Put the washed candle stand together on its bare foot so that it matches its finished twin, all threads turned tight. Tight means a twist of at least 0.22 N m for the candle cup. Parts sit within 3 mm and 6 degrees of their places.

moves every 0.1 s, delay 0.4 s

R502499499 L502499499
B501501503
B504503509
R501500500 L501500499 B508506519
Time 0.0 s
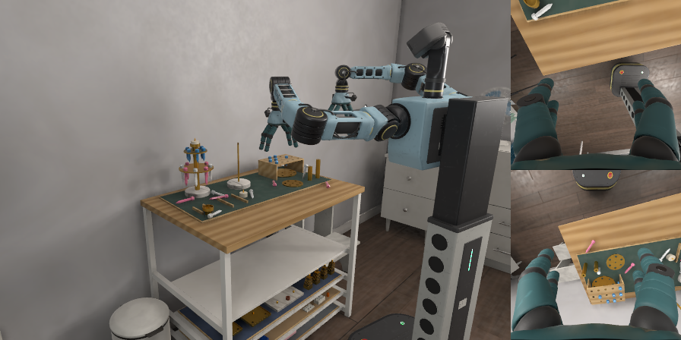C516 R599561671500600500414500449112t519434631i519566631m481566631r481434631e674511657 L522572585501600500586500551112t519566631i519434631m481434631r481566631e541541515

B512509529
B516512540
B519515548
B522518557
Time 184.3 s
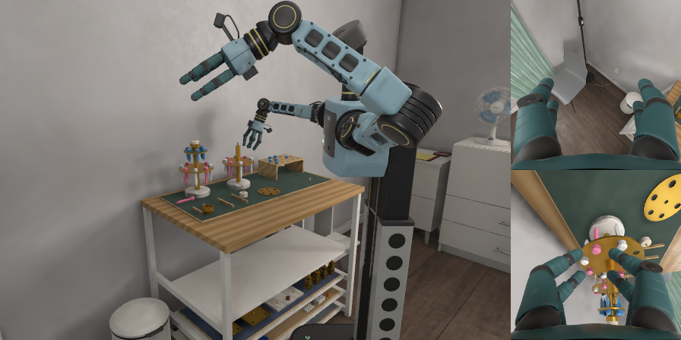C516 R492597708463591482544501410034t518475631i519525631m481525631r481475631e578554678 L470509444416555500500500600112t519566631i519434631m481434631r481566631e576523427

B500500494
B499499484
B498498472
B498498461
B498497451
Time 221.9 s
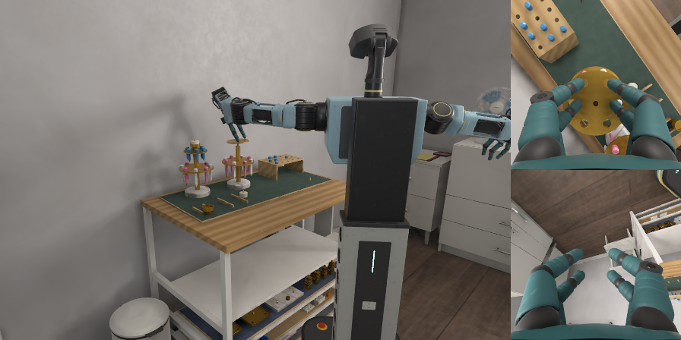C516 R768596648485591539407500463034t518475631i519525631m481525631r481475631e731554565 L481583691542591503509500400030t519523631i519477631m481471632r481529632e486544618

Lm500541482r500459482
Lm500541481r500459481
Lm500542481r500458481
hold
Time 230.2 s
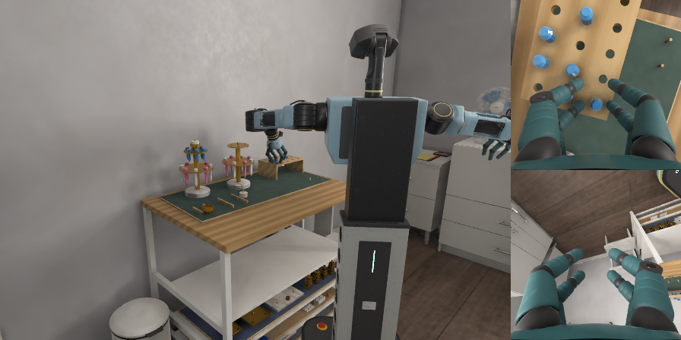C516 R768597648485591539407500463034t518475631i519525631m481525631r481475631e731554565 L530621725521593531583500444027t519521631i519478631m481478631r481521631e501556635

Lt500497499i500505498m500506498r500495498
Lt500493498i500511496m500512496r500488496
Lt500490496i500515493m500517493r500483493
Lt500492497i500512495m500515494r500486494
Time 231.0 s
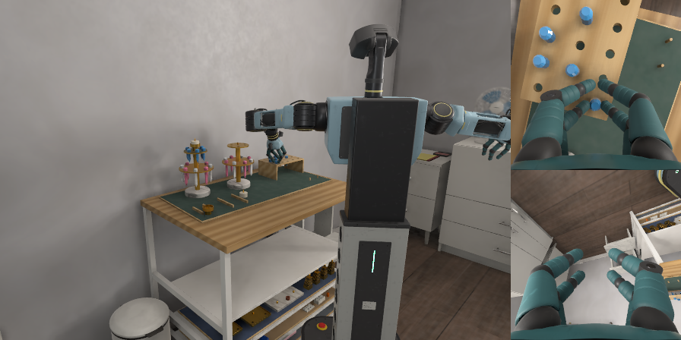C516 R768597648485591539407500463034t518475631i519525631m481525631r481475631e731554565 L530621725521593531583500444000t519508628i519495627m481484631r481514630e501556635

Lm500504500
L499499499
L500493499m500504499r500498499
L500485499m500505499r500497499
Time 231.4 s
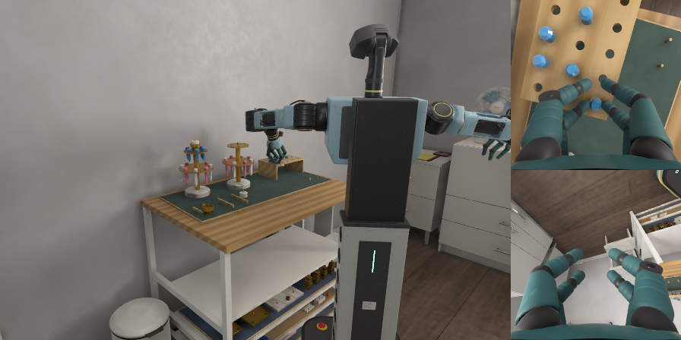C516 R768597648485591539407500463034t518475631i519525631m481525631r481475631e731554565 L530621725521593531583500444013t518515631i519486631m481483632r481516632e501556635

L499471500
L499461499
L498453499r500496498
L497451498m500505498r500495498
L486449495
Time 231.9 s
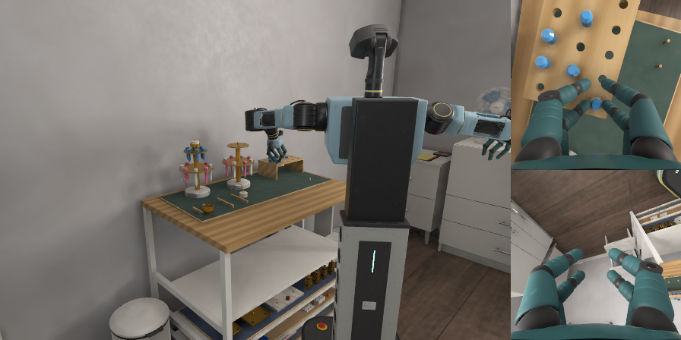C516 R768597649485591539407500463034t518475631i519525631m481525631r481475631e731554565 L530618725522593531583500444013t518515631i519486631m481484632r481517632e500555635

L472448490500500499500e487481488
L456449484m500505498r500494498e482480483
L444449480
L436452476m500506498
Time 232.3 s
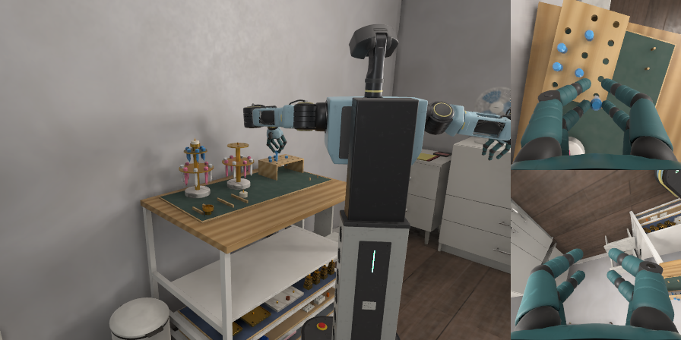C516 R768597648485591539407500463034t518475631i519525631m481525631r481475631e731554565 L529603725522593531583500444013t518515631i519486631m481484632r481517631e498550634

L432454473r500494498
L431457471500500500500r500493498
L430462468501500500500
L432472466m500506497
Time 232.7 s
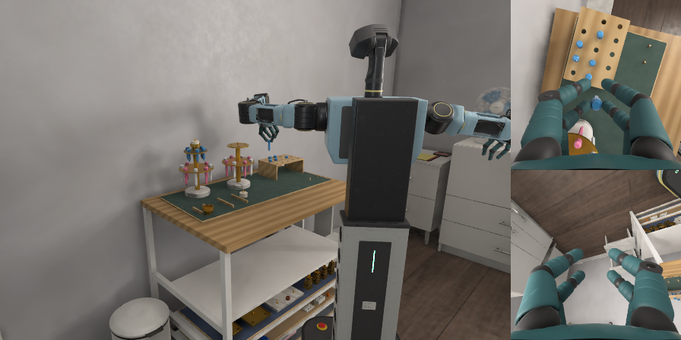C516 R768597648485591539407500463034t518475631i519525631m481525631r481475631e731554565 L514587720522592532583499444013t518515631i519486631m481484632r481516631e492544627

L436483466500499501500r500493498
L448494471m500507497r500492498
L462500478498499502500
L478502487
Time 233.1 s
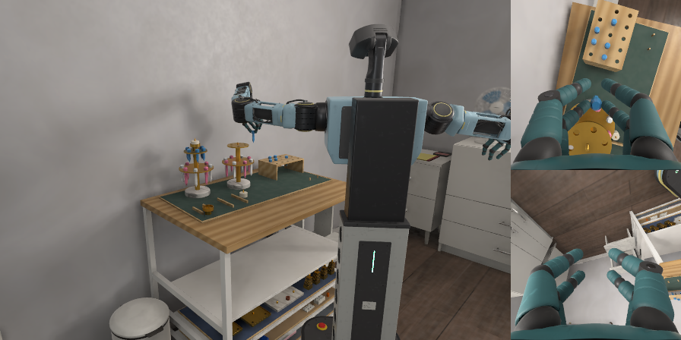C516 R768597648485591539407500463034t518475631i519525631m481525631r481475631e731554565 L491574710523592533583499444013t518515631i519486631m481484631r481516631e487542619

L489502493499500501500r500492497
hold
L499500498m500508498
Lr500492497
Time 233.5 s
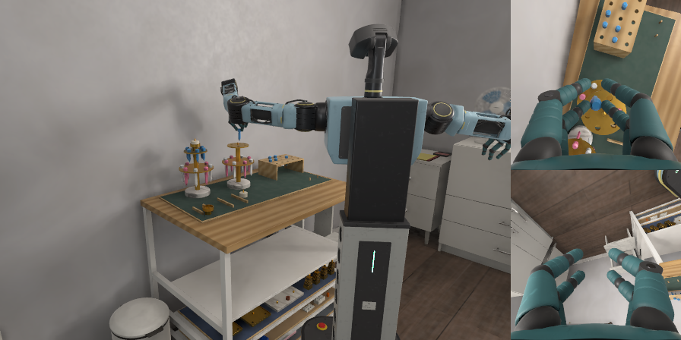C516 R768596648485591539407500463034t518475631i519525631m481525631r481475631e731554565 L479574703521592532583500445013t518515631i519486631m481484631r481516632e484542614

Lr500491497
hold
Lm500509497
hold
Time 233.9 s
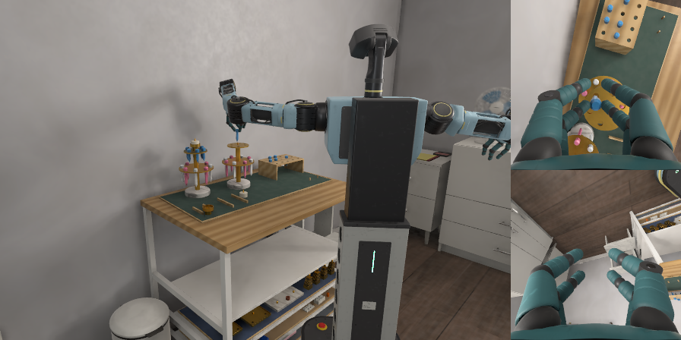C516 R768596648485591539407500463034t518475631i519525631m481525631r481475631e731554565 L479574703521592532583500445013t518515631i519486631m481484631r481515631e484542613

L501500499
Lm500510497
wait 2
L500503499
L500507499m500510496r500490496
L500511498499500500500
L500512498m500511496
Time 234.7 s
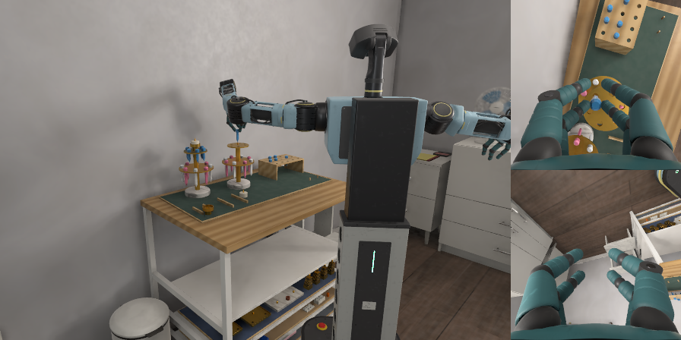C516 R768596648485591539407500463034t518475631i519525631m481525631r481475631e731554565 L479574703521593532583500445013t518515631i519486631m481484632r481515631e484542613

L499513498
L499514499
L499515499
L500515499m500511496
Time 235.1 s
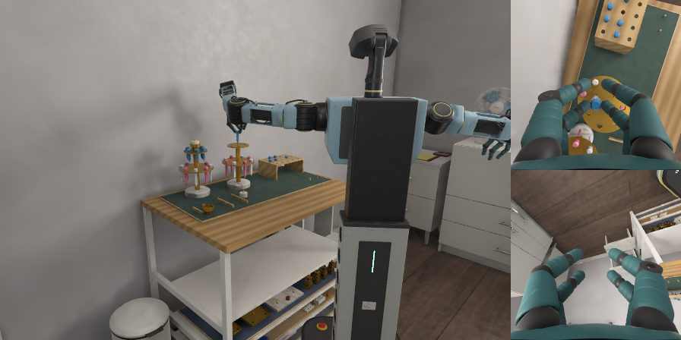C516 R768596648485591539407500463034t518475631i519525631m481525631r481475631e731554565 L479577703521593531583500445013t518515631i519486631m481485631r481515631e484542613

L500516499r500489496
L500516499
L500516499
L500515499t500506500i500494500m500506497r500495497
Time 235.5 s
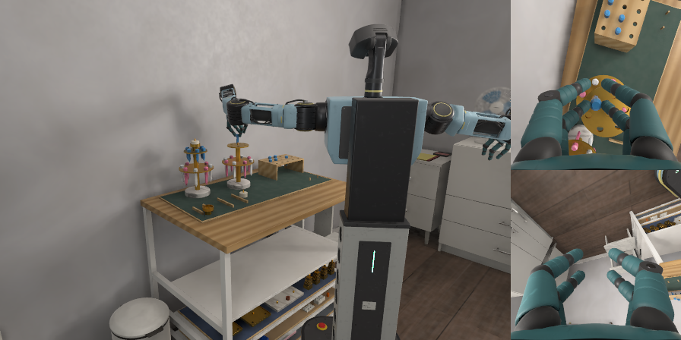C516 R768596648485591539407500463034t518475631i519525631m481525631r481475631e731554565 L479581703521593531583500445013t518515631i519486631m481485631r481515631e483543612

Lt500510500i500489500m500499497r500501497
L500506499m500498497r500503497
L500502498m500496498r500504498
Lm500495499r500505499
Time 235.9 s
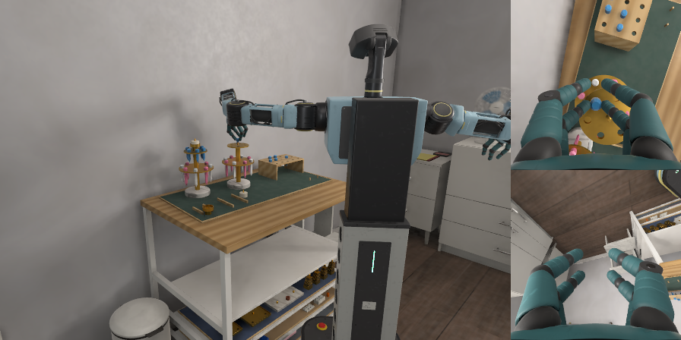C516 R768596648485591539407500463034t518475631i519525631m481525631r481475631e731554565 L479587703521593531583500445015t518516631i519485631m481485631r481516631e483545612

Lm500494501r500506501
Lm500494502r500505502
Lr500504502
hold
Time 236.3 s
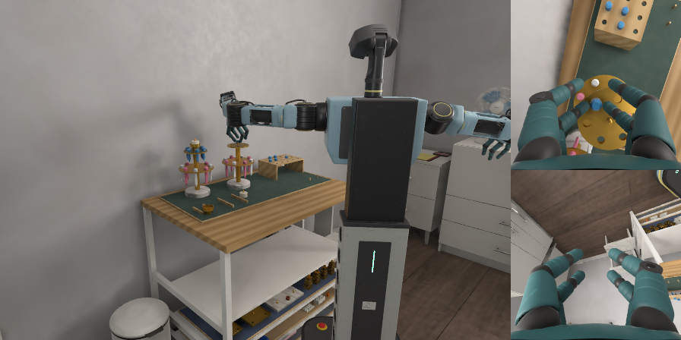C516 R768596648485591539407500463034t518475631i519525631m481525631r481475631e731554565 L479588703521593531583500445033t519525631i519475631m481481629r481520629e483545611

Lr500501501
hold
hold
L499493498
L499487498i500501500
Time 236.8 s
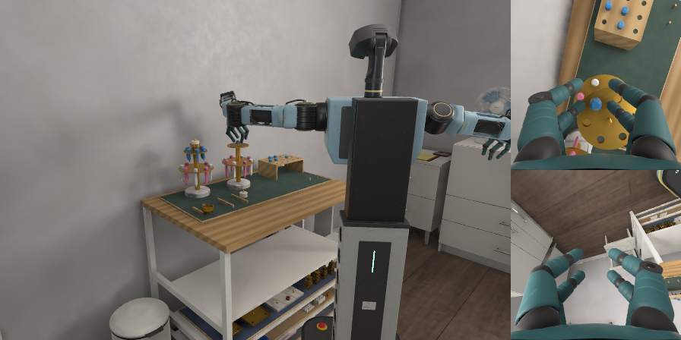C516 R768596648485591539407500463034t518475631i519525631m481525631r481475631e731554565 L479588703521593531583500445034t519525631i519475631m481475631r481525631e483545611

L503482503500497500500
L510484510500493500500
Re500499500 L524496524499486501500e509496519
L538512536498479501500
L549528544497473501500
L556539547498469501500
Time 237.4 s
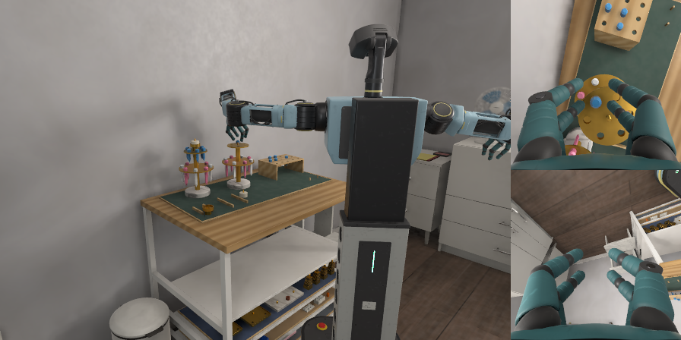C516 R768596648485591539407500463034t518475631i519525631m481525631r481475631e731554565 L479584704520593531585500447033t519525631i519475631m481475631r481525631e483544612

L561546545499468501500
L563550542501467501500
L562550538503468500500
L558548533504470500500
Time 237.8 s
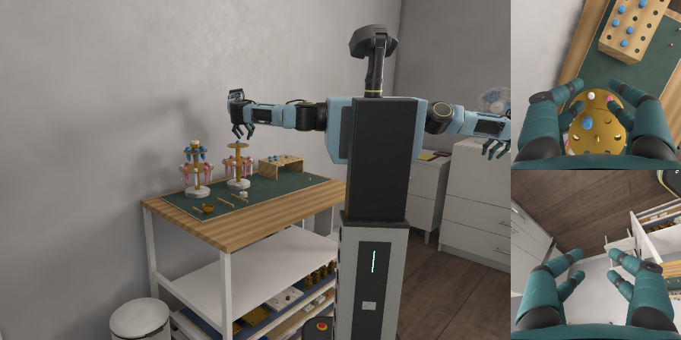C516 R768596648485591539407500463034t518475631i519525631m481525631r481475631e731554565 L490588714513594532594499465033t519525631i519476631m481475631r481525631e489545622

L547539525505476500500e531512527
L535528517504483500500
L521517509504490500500
hold
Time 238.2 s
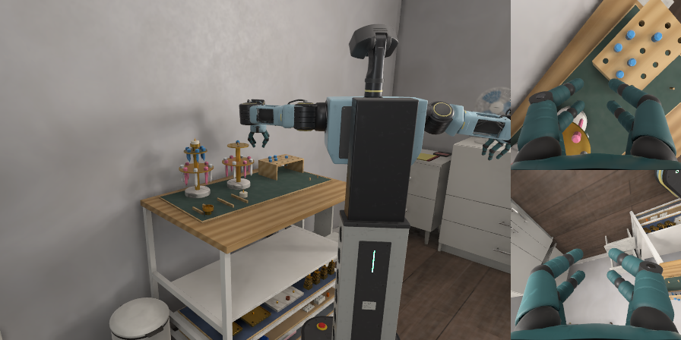C516 R768597648485591539407500463034t518475631i519525631m481525631r481475631e731554565 L508603728500594534600500499033t519525631i519476631m481475631r481525631e499549634

hold
hold
hold
hold
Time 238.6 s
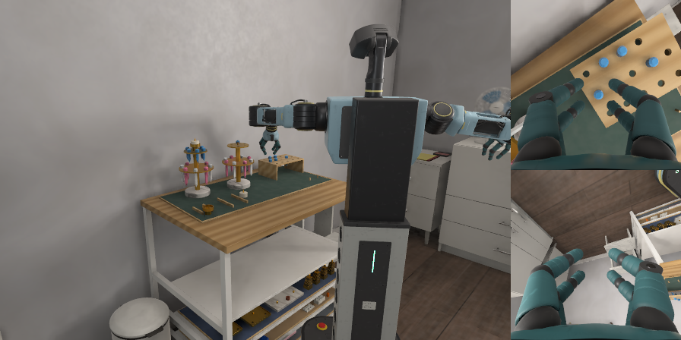C516 R768597649485591539407500463034t518475631i519525631m481525631r481475631e731554565 L519612734493593537598500518033t519525631i519476631m481475631r481525631e505551639

L499504500
L498509501499500500500
L497516502
L497520503
L498520503
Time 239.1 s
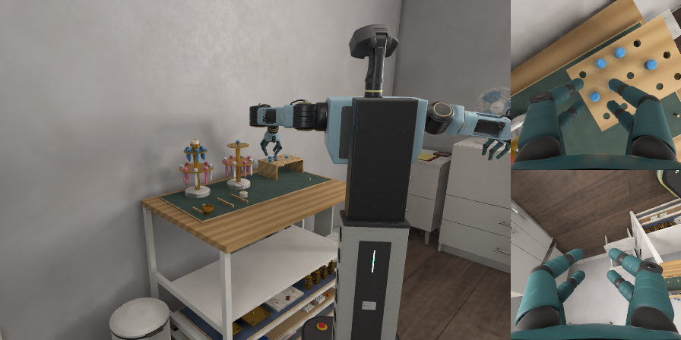C516 R768597648485591539407500463034t518475631i519525631m481525631r481475631e731554565 L520613734493592537598500519033t519525631i519476631m481475631r481525631e505551639

L498517502
hold
L499506499
hold
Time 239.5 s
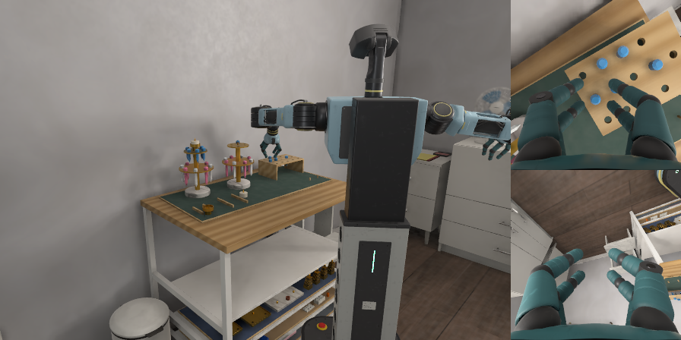C516 R768597648485591539407500463034t518475631i519525631m481525631r481475631e731554565 L519617735493593536598500519033t519525631i519476631m481475631r481525631e507554641

Lt500495500i500505500m500505500r500494500
Lm500510500r500490500
Lt500495500i500505500r500493500
Lt500495500i500505500m500504500r500495500
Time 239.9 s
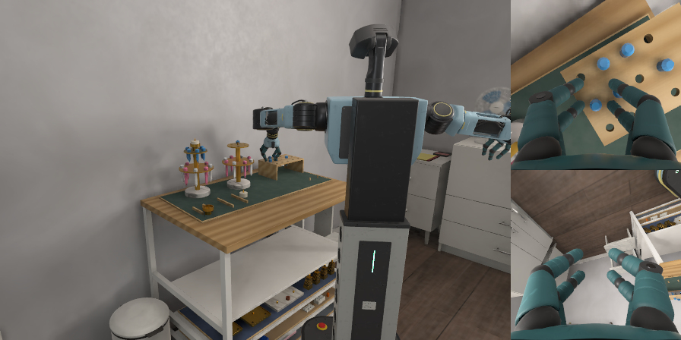C516 R768597648485591539407500463034t518475631i519525631m481525631r481475631e731554565 L519621735493593537598500519033t519525631i519476631m481475631r481525631e508555641

Lt500495500i500505500m500503500r500496500
Lt500498499i500503499m500502499r500496499
Lt500493497i500511496m500512496r500487495
Lt500488495i500519492m500521491r500479491
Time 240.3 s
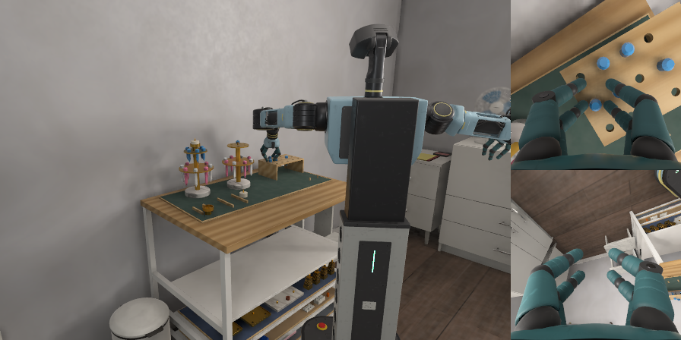C516 R768597648485591539407500463034t518475631i519525631m481525631r481475631e731554565 L519621735493593537598500519022t519519631i519481631m481484631r481518631e508555641

Lt500488495i500519491m500522490r500478490
Lt500493497i500512494
Lt500500499i500501499m500515494r500484494
Lt500506502i500492503m500505498r500494498
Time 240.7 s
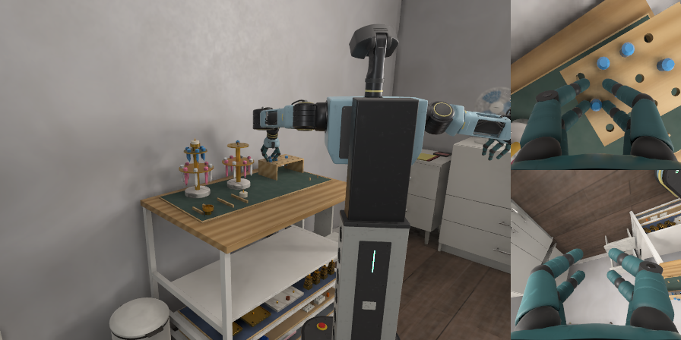C516 R768597648485591539407500463034t518475631i519525631m481525631r481475631e731554565 L519621735493593537598500519010t519514629i519488629m481485630r481516631e508555641

Lt500508503i500489504m500503499r500497499
Lm500503499
Lt500499500i500499500m500509497r500491497
Lt500492497i500511495m500517493r500483493
Lt500488494i500518491m500523489r500477489
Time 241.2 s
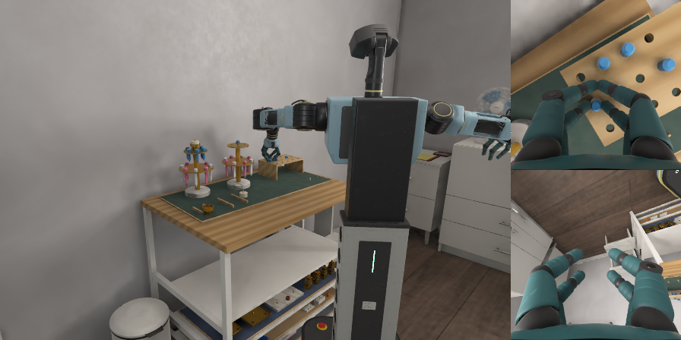C516 R768597648485591539407500463034t518475631i519525631m481525631r481475631e731554565 L519621735493593537598500519005t519513629i519491628m481484631r481516631e508555641

L499498499t500491496i500514493m500522490r500478490
L499491499t500497498i500506497m500519491r500481491
L499481499t500503502i500496502m500510496r500489496
L499468499t500509503i500489504m500503499r500497499
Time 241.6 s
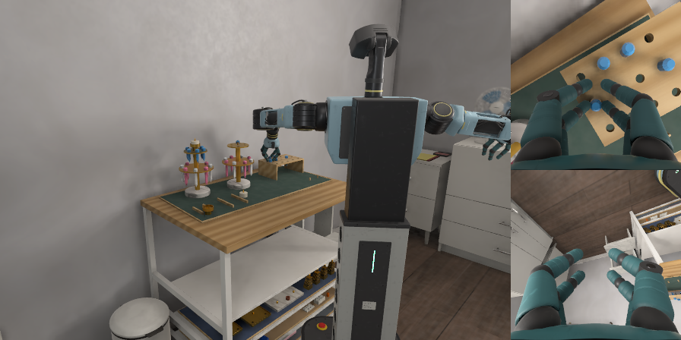C516 R768597648485591539407500463034t518475631i519525631m481525631r481475631e731554565 L519621735493593537598500519000t519508627i519495626m481485630r481515630e508555641

L499458499t500508503i500489504m500503499
L498451498t500503501i500495502m500506498r500494498e495479499
L496447496t500495498i500506498m500514495r500486495
L485445486500500499500t500488495i500517492m500523489r500477489
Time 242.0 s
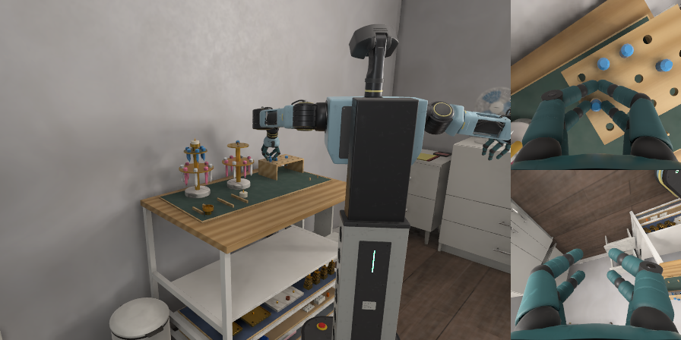C516 R768597648485591539407500463034t518475631i519525631m481525631r481475631e731554565 L519617735493593537598500519001t519511628i519493627m481485630r481516631e507554641

L472444474t500486494i500520490m500527486r500474486
L459445461499500498500t500492496i500513493m500525487r500475487
L451446452t500497499i500505498m500520491r500480491
L447449446499500499500t500504502i500495502m500510496r500490496
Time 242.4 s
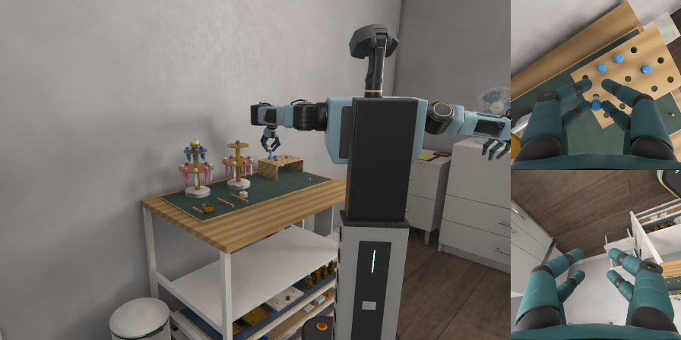C516 R768597648485591539407500463034t518475631i519525631m481525631r481475631e731554565 L519603735493593537598500519006t519512629i519490628m481485630r481516631e504547639

L445453443500500500500t500509503i500488504m500503499r500498499
L446460442m500503499
L449469444500499501500t500504501i500494502m500506498r500494498
L458482453499499501500t500495498i500507497m500514494r500485494
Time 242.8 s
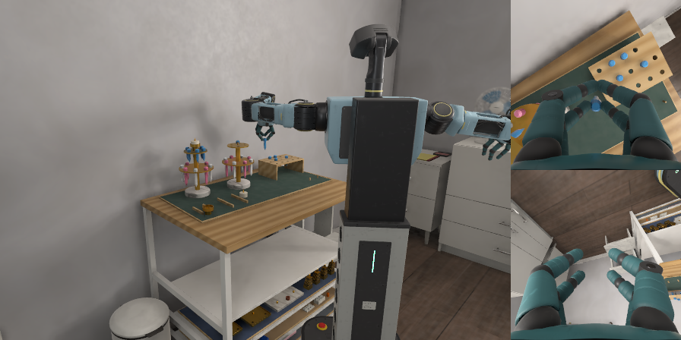C516 R768597648485591539407500463034t518475631i519525631m481525631r481475631e731554565 L507587724494593537598498519000t519508627i519496625m481485630r481515630e492543627

L469492465t500487494i500519491m500524488r500475488
L481498479t500482492i500525487m500531483r500469483
Lt500488495i500518491m500529484r500471484
L496501495t500495498i500508496m500525488r500475488
